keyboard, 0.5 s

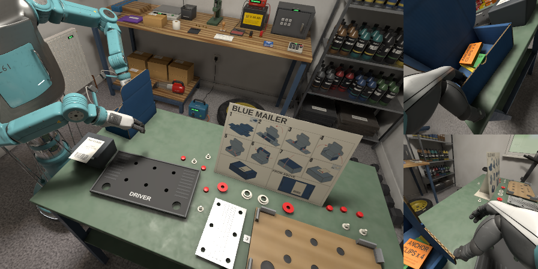R -246 578 613, 3 83 56, 98 9 -18, 80, tips 15 -1 124, 21 94 125, 4 94 125. L -335 698 894, -15 99 2, -75 -13 65, 57, tips 15 -9 124, 21 -82 125, 4 -80 124. Base. Camera 1540, 4 70 71, 100 -6 0

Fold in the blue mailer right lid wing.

R> a1 s1 x7 thumb 0 6 0 index 0 -5 0 middle 0 -4 -1 L> z12 index -1 -2 0 middle 0 -6 1
